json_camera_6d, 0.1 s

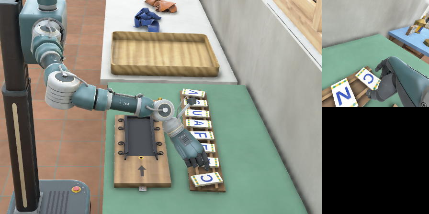R 130 184 1557, 29 69 66, 55 44 -71, 38, tips 15 11 124, 15 83 125, 6 43 74, -9 40 66, -21 39 60. Base. Camera 1029, 6 -86 -51
{"arm": {"position": [0.130, 0.184, 1.557], "rotation": [0.784, -0.569, 0.248, 0.546, 0.442, -0.711], "gripper": 0.038, "thumb": [0.015, 0.011, 0.124], "index": [0.015, 0.083, 0.125], "middle": [0.006, 0.043, 0.074], "ring": [-0.009, 0.040, 0.066], "little": [-0.021, 0.039, 0.060]}, "base": [0.000, 0.000, 0.000]}

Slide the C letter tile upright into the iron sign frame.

{"arm": {"position": [0.129, 0.188, 1.556], "rotation": [0.847, -0.509, 0.150, 0.417, 0.464, -0.781], "gripper": 0.038, "thumb": [0.015, 0.011, 0.124], "index": [0.015, 0.084, 0.125], "middle": [0.006, 0.043, 0.074], "ring": [-0.009, 0.040, 0.066], "little": [-0.021, 0.039, 0.059]}, "base": [0.000, 0.000, 0.000]}
